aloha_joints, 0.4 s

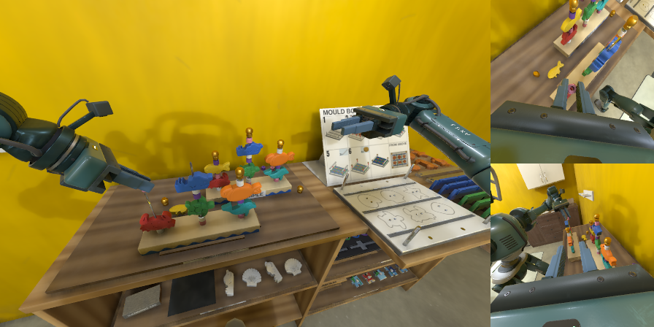R joints 83 52 -60 58 -24 99 -73, 510 -271 272, -14 98 -15, 99 15 0, 27. L joints 95 73 -69 127 -77 72 8, 407 196 194, 40 -47 -79, -76 -64 0, 16. Torso joints 279. Base. Camera 119 -5 410, 86 -4 -52, -5 -100 0
[1.663, 1.274, -1.201, 2.220, -1.349, 1.255, 0.133, 0.15, 1.444, 0.915, -1.049, 1.013, -0.412, 1.727, -1.280, 0.25, 0.279, 0.000, 0.000, 0.000]

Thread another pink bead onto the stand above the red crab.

[1.644, 1.298, -1.207, 2.241, -1.359, 1.235, 0.125, 0.12, 1.444, 0.915, -1.049, 1.014, -0.412, 1.727, -1.280, 0.25, 0.279, 0.000, 0.000, 0.000]
